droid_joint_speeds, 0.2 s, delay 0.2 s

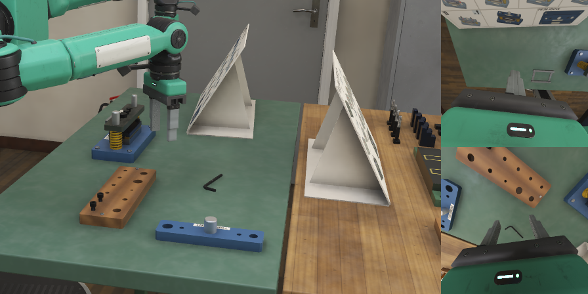R joints 87 69 -81 112 -88 96 11, 516 -376 144, 0 1 -100, -53 85 1, 65. L joints 99 59 -89 121 98 -95 46, 481 262 182, 0 0 -100, -30 -96 0, 0. Torso joints 620. Base. Camera 589 -1694 582, 4 94 -34, 100 -2 5

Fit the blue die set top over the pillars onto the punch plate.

[-0.05, 0.04, 0.05, -0.71, -0.11, -0.02, 0.07, 0.41, 0.00, 0.00, 0.00, 0.00, 0.00, 0.00, 0.00, 1.00, 0.000, 0.000, 0.000, 0.00]
